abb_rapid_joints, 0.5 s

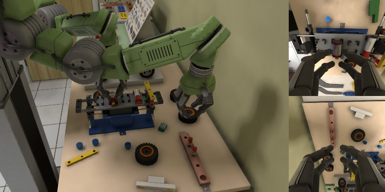R joints 15 -3 59 55 71 -149 -131, 515 -269 212, 0 18 -98, -100 -1 0, 16, tips 18 -16 147, 18 16 147, -18 16 147, -18 -15 147. L joints -50 -41 74 73 47 -121 -88, 286 -84 167, 0 -17 -99, 100 0 0, 24, tips 19 20 146, 18 -20 146, -18 -13 145, -18 12 145. Torso joints 832. Base. Camera 281 -809 670, 14 80 -58, 99 -17 0
T_ROB_R: MoveAbsJ [14.8,-3.2,59.3,54.7,71.4,-148.7,-130.7], vmax, fine, tool0;
T_ROB_R: g_MoveTo 15.7;
T_ROB_R: Set_thumb [18.5,-15.8,146.7];
T_ROB_R: Set_index [18.4,16.0,146.7];
T_ROB_R: Set_middle [-18.4,16.2,146.9];
T_ROB_R: Set_ring [-18.4,-15.4,146.7];
T_ROB_L: MoveAbsJ [-49.7,-41.4,73.9,72.9,47.3,-120.9,-87.7], vmax, fine, tool0;
T_ROB_L: g_MoveTo 23.8;
T_ROB_L: Set_thumb [18.6,19.9,146.0];
T_ROB_L: Set_index [18.4,-19.9,146.0];
T_ROB_L: Set_middle [-18.4,-12.5,144.9];
T_ROB_L: Set_ring [-18.4,12.4,144.6];
Set_torso [831.7];
Set_base [0.0,0.0,0.0];

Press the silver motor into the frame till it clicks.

T_ROB_R: MoveAbsJ [14.8,-3.3,59.3,54.7,71.4,-148.7,-130.7], vmax, fine, tool0;
T_ROB_R: g_MoveTo 15.9;
T_ROB_R: Set_thumb [18.5,-15.9,146.7];
T_ROB_R: Set_index [18.4,15.5,146.7];
T_ROB_R: Set_middle [-18.4,16.3,146.9];
T_ROB_R: Set_ring [-18.4,-15.4,146.5];
T_ROB_L: MoveAbsJ [-49.4,-42.2,74.9,73.6,48.1,-121.5,-87.4], vmax, fine, tool0;
T_ROB_L: g_MoveTo 8.9;
T_ROB_L: Set_thumb [18.6,12.4,146.5];
T_ROB_L: Set_index [18.4,-12.0,146.4];
T_ROB_L: Set_middle [-18.4,-6.3,146.3];
T_ROB_L: Set_ring [-18.4,8.6,146.3];
